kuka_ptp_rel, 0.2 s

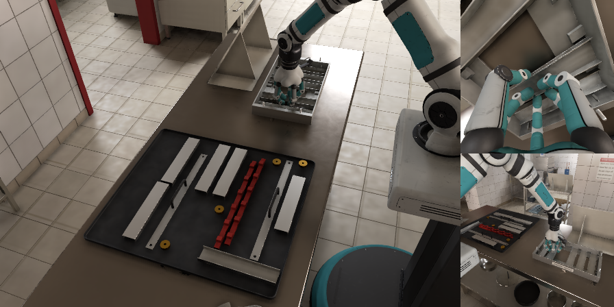R joints 32 43 97 -4 39 -119, 536 -311 27, 0 -5 -100, -1 100 -5, 35, tips 0 -32 147, 13 -4 141, 13 18 145, -13 18 145, -13 -4 141. Torso joints 742. Base. Camera 278 907 933, 27 -67 -69, -94 -34 -4

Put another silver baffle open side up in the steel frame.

PTP_REL {A1 0.06, A2 0.41, A3 -0.01, A4 -0.04, A5 -0.40, A6 -0.02}
GRIP(20.3)
